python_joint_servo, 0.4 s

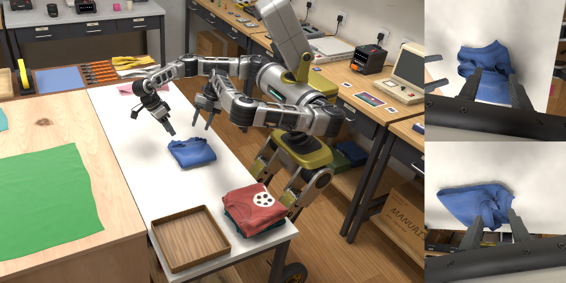R joints 87 33 -84 68 -68 105 -143, 471 -169 945, -42 23 -88, -1 -97 -24, 42. L joints 97 -19 -92 87 -102 96 -8, 344 -159 945, 37 7 -93, -86 40 -31, 45. Torso joints 367. Base. Camera 905 961 1767, -39 -71 -58, -89 45 5
right.servo_j([1.526, 0.570, -1.462, 1.188, -1.182, 1.838, -2.492])
right.gripper.move(0.042)
left.servo_j([1.699, -0.324, -1.604, 1.516, -1.787, 1.675, -0.147])
left.gripper.move(0.045)
torso.move(0.367)
base.move(0.000, 0.000, 0.000)

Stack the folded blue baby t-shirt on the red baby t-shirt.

right.servo_j([1.522, 0.545, -1.465, 1.159, -1.172, 1.858, -2.496])
right.gripper.move(0.047)
left.servo_j([1.687, -0.329, -1.599, 1.511, -1.804, 1.702, 0.151])
left.gripper.move(0.049)
